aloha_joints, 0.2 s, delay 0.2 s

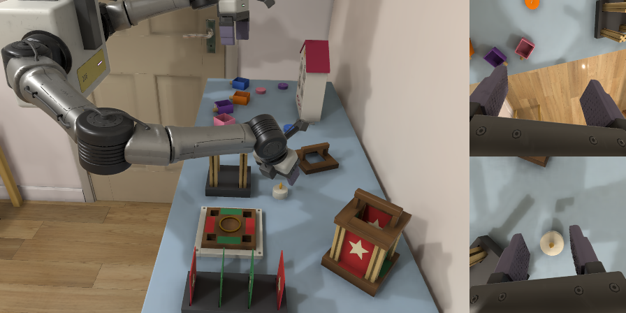R joints 81 48 -90 74 -77 55 -33, 668 -306 71, 32 42 -85, 80 -60 0, 53. L joints 102 16 -76 86 100 -99 -128, 529 -1 323, 6 -13 -99, -36 -93 10, 94. Torso joints 507. Base. Camera 571 -1062 617, -3 83 -55, 100 5 1
[1.783, 0.278, -1.328, 1.496, 1.743, -1.735, -2.241, 1.00, 1.420, 0.841, -1.566, 1.293, -1.346, 0.959, -0.585, 0.57, 0.507, 0.000, 0.000, 0.000]

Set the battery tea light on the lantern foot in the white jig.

[1.783, 0.278, -1.329, 1.496, 1.743, -1.735, -2.240, 1.00, 1.371, 0.829, -1.563, 1.264, -1.344, 0.917, -0.609, 0.57, 0.507, 0.000, 0.000, 0.000]
